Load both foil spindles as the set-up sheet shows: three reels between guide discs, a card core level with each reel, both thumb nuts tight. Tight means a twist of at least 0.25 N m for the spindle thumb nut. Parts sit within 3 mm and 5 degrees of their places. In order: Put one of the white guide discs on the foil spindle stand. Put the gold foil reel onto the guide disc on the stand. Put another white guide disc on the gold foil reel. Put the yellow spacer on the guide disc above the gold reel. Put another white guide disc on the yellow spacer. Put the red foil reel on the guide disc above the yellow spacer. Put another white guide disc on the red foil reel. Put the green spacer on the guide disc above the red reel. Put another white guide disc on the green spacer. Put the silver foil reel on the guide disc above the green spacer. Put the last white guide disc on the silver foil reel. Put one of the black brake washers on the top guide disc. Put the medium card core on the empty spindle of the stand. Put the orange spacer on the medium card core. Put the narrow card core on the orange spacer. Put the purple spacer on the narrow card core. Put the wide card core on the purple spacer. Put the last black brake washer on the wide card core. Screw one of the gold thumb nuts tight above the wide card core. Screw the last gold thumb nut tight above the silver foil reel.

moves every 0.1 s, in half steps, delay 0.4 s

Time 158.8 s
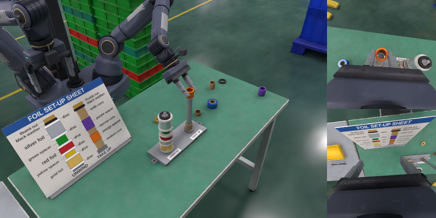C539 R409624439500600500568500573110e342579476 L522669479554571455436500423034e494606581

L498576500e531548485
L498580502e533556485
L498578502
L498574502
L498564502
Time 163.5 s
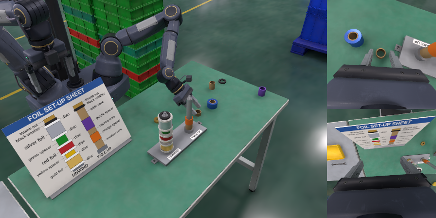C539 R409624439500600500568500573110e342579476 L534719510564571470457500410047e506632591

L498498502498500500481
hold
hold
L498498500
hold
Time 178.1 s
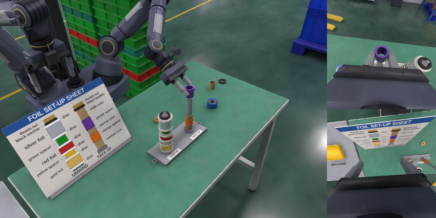C539 R409624439500600500568500573110e342579476 L522668479563557447436500423034e490602581

L498576502
L498568502
L498548502
L498530500500500500518
L498512502
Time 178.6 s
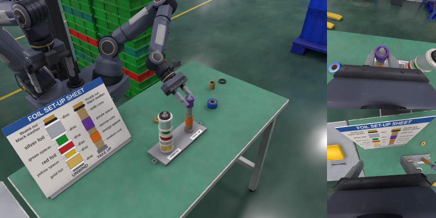C539 R409624439500600500568500573110e342579476 L522683479563557447436500423034e497611578

hold
hold
hold
hold
hold
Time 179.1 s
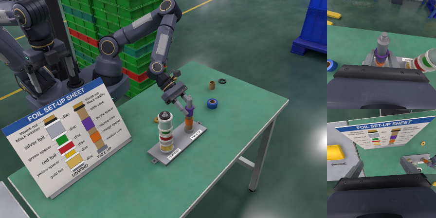C539 R409624439500600500568500573110e342579476 L522692479563557447436500423046e503620575

hold
L489494513
L479490530500498500500
L478492560500492502500
L486498588502484504495
L504508604505480506500
L522514608505476506500
L536520609505474506500e478486560
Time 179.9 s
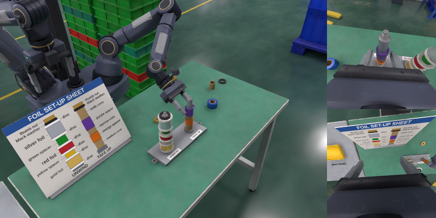C539 R409624439500600500568500573110e342579476 L520691481563557447436500423052e502618577

L542520607503474506500
L544520602503474506500
L546520602503474506500
L548520600503476506500
L550520604503476506500
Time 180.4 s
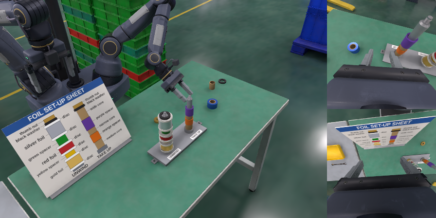C539 R409624439500600500568500573110e342579476 L523694507569562461451500413047e495611592

L550520604503474506500
L547520598503474506500e483500532
L549520598502474504500
L549522596500476504500
L544522584500478504500
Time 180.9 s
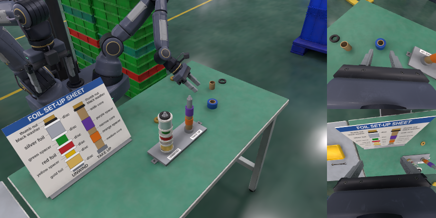C539 R409624439500600500568500573110e342579476 L536700534572566479472499404047e488608604

L537522569500482504500
L526520542500488502500
L516518523
L509510509500498500500
hold
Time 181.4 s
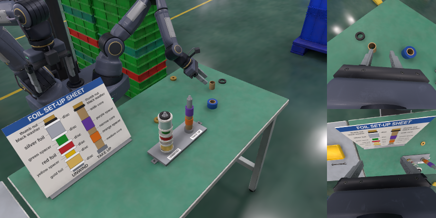C539 R409624439500600500568500573110e342579476 L549706559571570495494500400047e485609611

L498498502
hold
hold
hold
hold
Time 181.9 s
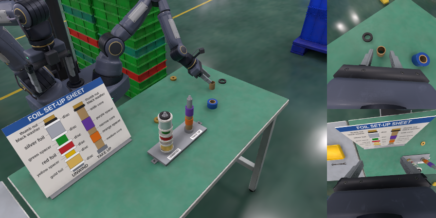C539 R409623439500600500568500573110e342579476 L554710565571571499499499400047e486612613

hold
L498498498
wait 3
L504508500
L512520499
L520536500
L524544500
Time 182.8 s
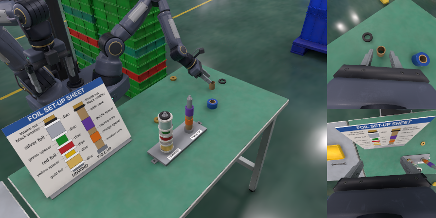C539 R409624439500600500568500573110e342579476 L554710565571571499499500400047e486612613

L522538500
L512524501
L504510502
hold
hold
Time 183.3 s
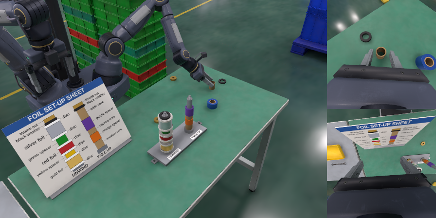C539 R409624439500600500568500573110e342579476 L558717564571571499499499400047e491619613

L498498500500498500481
hold
L498498500500500500500
hold
hold
hold
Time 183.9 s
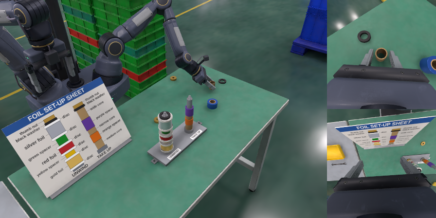C539 R409623439500600500568500573110e342579476 L560720565571571500500500400047e493623613

L498496498
L495482494500502500500
L493464487500504500500
L482440463500508500500
L472428440500514500500e478446476
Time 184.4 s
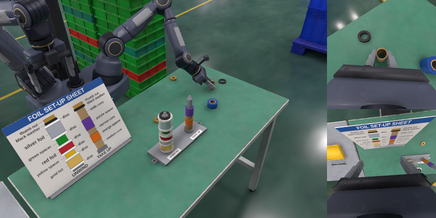C539 R409624439500600500568500573110e342579476 L560720565571571500500500400030e493623613

L465424423500518500500
L464430419500520500500
L462432415500522500500
L460432413500522500500
L460434411500520500500
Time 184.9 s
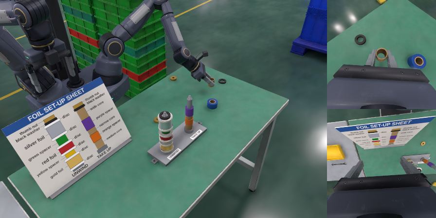C539 R409623439500600500568500573110e342579476 L557709557570571495494500400030e489613610

L462436411500520500500
L462438413500520500500e486476475
L460436411500520500500e488480477
L460438411500520500500e492484477
L459442409500522500500
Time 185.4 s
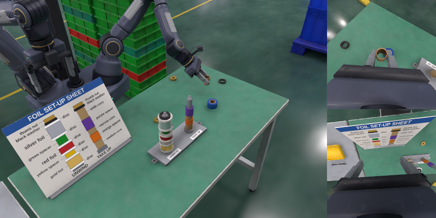C539 R409624439500600500568500573110e342579476 L547692535568571483475500403030e483601601

L459448409500522500500
L457452406498522500500
L457458402498522500500
L457464402500522500500e530518461
L462474413500520500500e532520461
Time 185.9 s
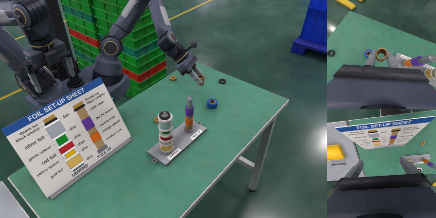C539 R409624439500600500568500573110e342579476 L537676512564571471458500409030e480595594

L467480425500518500500e526518461
L475490446498514500500e519514470
L483500467498508498500
L493502487
L496500496500502500500
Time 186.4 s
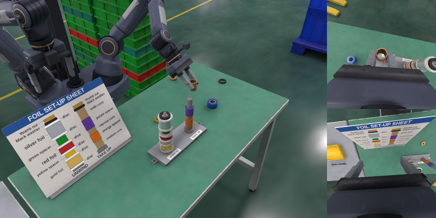C539 R409624439500600500568500573110e342579476 L526666487557571459441500419030e486598584

L498498500
hold
hold
hold
hold
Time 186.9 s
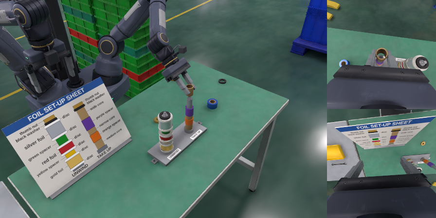C539 R409624439500600500568500573110e342579476 L522666478554571454436500423030e488600580

L498500502
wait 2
L500498502
hold
L498500502
L498510502
L500522502
L500530500
L498536500
L498548502
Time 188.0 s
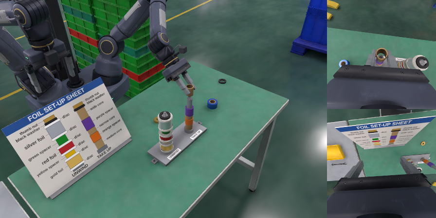C539 R409624439500600500568500573110e342579476 L522666478554571454435500424030e488600580

L498556502
L498548502
L498530500500500500518
hold
L498502502
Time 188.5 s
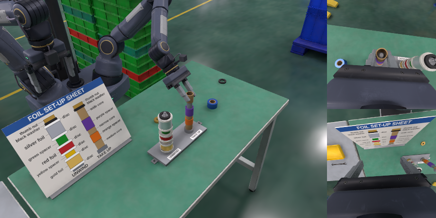C539 R409624439500600500568500573110e342579476 L523676479554571454436500424030e492603578

hold
hold
hold
L489494513500498500500
L477492532500496500500e488488519
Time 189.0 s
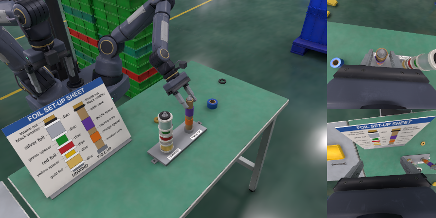C539 R409624439500600500568500573110e342579476 L522682479554571454435500424048e494606576

L472496563500488498500e479478534
L476508589500480500512e472474541
L488520606500474500500e472474543
L504530610500470500500e478484540
L520534611500468500500e483492538
L534534605500468500500e487498535
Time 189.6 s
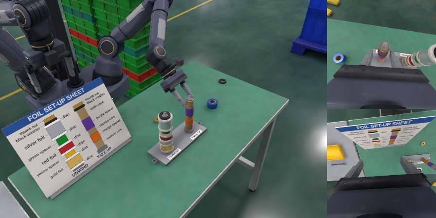C539 R409624439500600500568500573110e342579476 L519682485556571457439500421048e492604580

L546532602502468500500e491502535
L554532599502470500500
L557530595500470500500
L561528593500470500500
L563528593500472500500
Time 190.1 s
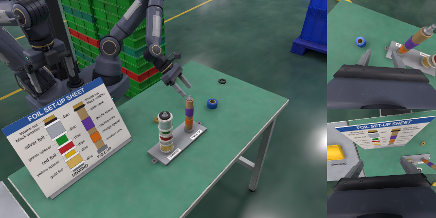C539 R409624439500600500568500573110e342579476 L522689513565570472461500408060e486600591

L563528591500472500500
L563528589500472500500e512524525
L565528588502470500500e514528525
L565528588500470500500
L564526586500472498500
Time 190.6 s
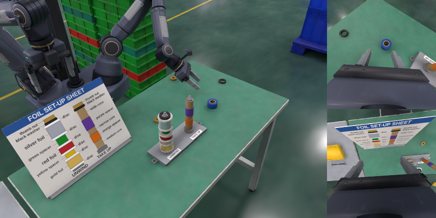C539 R409624439500600500568500573110e342579476 L538697537570571491487500401060e485602599

L564526586500472498500
L562528587500472500500
L555526571500476500500
L546524558502480500500
L532520539502486500500
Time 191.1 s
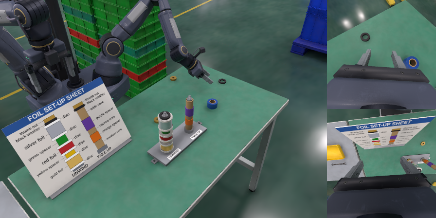C539 R409624439500600500568500573110e342579476 L555705560570571509513500401060e488608604

L518514522
L507506511500498498500
L503502506
hold
hold
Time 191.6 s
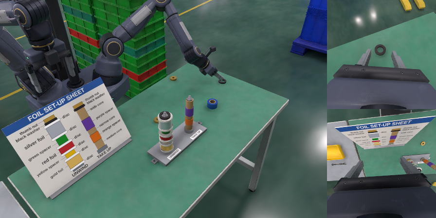C539 R409624439500600500568500573110e342579476 L569712578566571524533501406060e493616606

hold
hold
hold
L498496498
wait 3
L504506502
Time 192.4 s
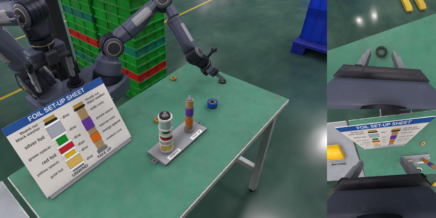C539 R409623439500600500568500573110e342579476 L571714579567571524534500406060e494617606

L510516503
L519530506e518534504
L523536508e521540506
L519532508e516534502
L513518505e510522501
L504506502
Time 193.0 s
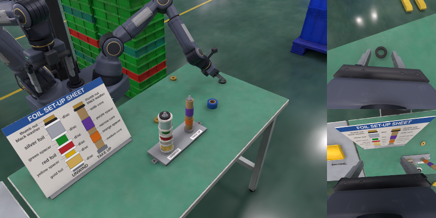C539 R409624439500600500568500573110e342579476 L572715579567571524534500406060e495619606

hold
hold
L498498500500500500476
hold
hold
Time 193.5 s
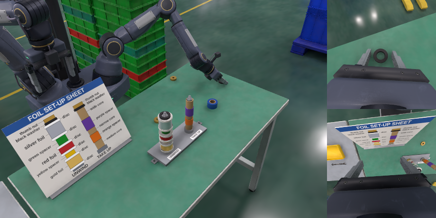C539 R409623439500600500568500573110e342579476 L576722580567571524534500406060e498626607

hold
hold
hold
L498494500
L496482496500500500491
L491466487500504500500
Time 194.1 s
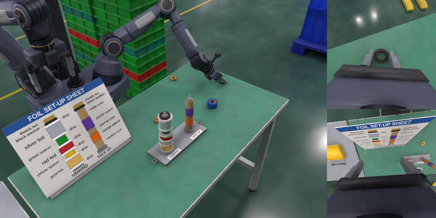C539 R409623439500600500568500573110e342579476 L576722580567571524534500406043e498626607

L481446464500510500500
L468434443500518500500
L461428427500522500500
L458430420500526500500
L456436416500526500500
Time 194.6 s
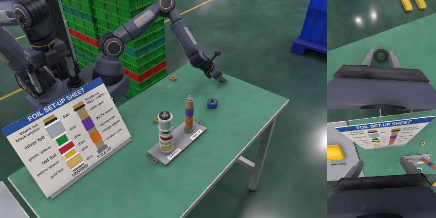C539 R409623439500600500568500573110e342579476 L575718579567571523532500405042e497623607

L456440418498526500500
L454438414500526500500
L454440416500524500500e474466484
L454442414500524500500
L454442414500526500500
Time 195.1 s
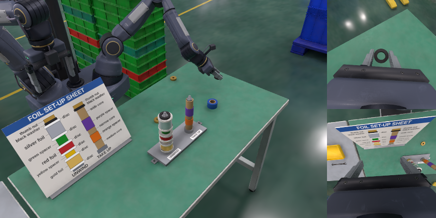C539 R409624439500600500568500573110e342579476 L565700559570571508511500401042e490609603

L454442414500526500500
L454444414500526500500
L451444410498526500500
L452448412498526502500e493488485
L449452410500526500500e500494484
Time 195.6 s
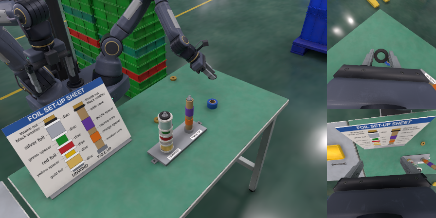C539 R409623439500600500568500573110e342579476 L553685536571570492489501401042e483599598

L449458406500526500500e508500479
L449466404500528500500
L449472404500528500500
L447480405500528500500
L449486406498528500500
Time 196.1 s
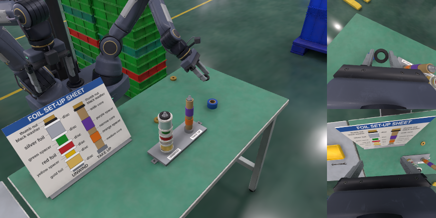C539 R409624439500600500568500573110e342579476 L541672513567571476466500406042e479594594

L454492418498524500500
L461496431500520500500e529522467
L474502454500514500500
L483506473500508500500
L491504487498504500500
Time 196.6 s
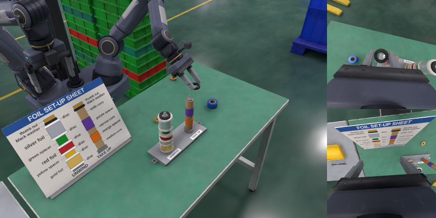C539 R409624439500600500568500573110e342579476 L527667488558571460443500418042e484597585

hold
hold
hold
hold
hold
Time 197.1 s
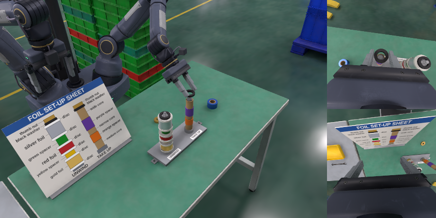C539 R409624439500600500568500573110e342579476 L522668478554571455436500423042e489600579

hold
L500500502
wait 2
L498498502
hold
L498506502
L498514502500502498500
L498520502
L498522502
L498520500
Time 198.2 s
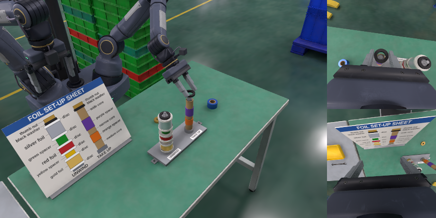C539 R409624439500600500568500573110e342579476 L522668479554571455436500423042e489600579

L498516500500500500518
hold
hold
L498498502
hold
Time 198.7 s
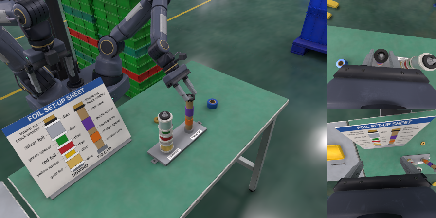C539 R409624439500600500568500573110e342579476 L522673479554570454435500424042e491602578

hold
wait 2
L487494513500500502500
L475492532502498504500
L466498561507492507500
L464510588509486511493
